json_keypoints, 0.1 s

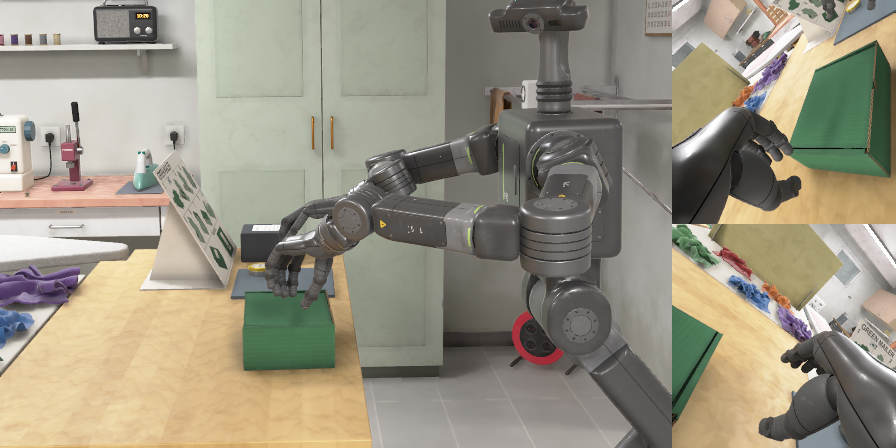R 457 -126 136, 40 -7 -91, 91 -9 40, 72, tips 15 7 126, 21 94 128, 4 94 125, -13 95 121, -28 95 107. L 472 244 142, 25 -17 -95, -59 76 -29, 26, tips 15 -27 124, 21 -67 126, 4 -68 126, -12 -68 122, -27 -70 109. Base. Camera 467 1941 581, -3 -98 -19, -100 4 -1
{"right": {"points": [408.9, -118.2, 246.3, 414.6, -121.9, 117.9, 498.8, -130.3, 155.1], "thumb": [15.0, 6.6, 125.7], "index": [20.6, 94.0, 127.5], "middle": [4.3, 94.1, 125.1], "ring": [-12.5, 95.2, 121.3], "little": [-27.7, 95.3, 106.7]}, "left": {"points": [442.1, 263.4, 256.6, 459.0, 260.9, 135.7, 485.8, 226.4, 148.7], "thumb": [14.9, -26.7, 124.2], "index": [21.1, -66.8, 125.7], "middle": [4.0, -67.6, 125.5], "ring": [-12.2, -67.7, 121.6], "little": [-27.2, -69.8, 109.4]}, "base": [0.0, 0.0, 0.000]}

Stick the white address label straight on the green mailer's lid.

{"right": {"points": [400.1, -173.2, 238.3, 416.6, -178.8, 110.6, 498.2, -190.5, 156.4], "thumb": [15.1, 3.8, 124.5], "index": [20.6, 93.0, 125.4], "middle": [4.3, 89.1, 125.1], "ring": [-12.5, 89.4, 121.3], "little": [-27.7, 92.3, 108.2]}, "left": {"points": [468.8, 249.9, 267.6, 473.3, 256.1, 145.7, 496.8, 217.6, 153.2], "thumb": [14.8, -26.4, 124.2], "index": [21.1, -67.0, 125.8], "ring": [-12.2, -67.4, 121.6], "little": [-27.0, -69.7, 109.3]}, "base": [0.0, 0.1, 0.000]}
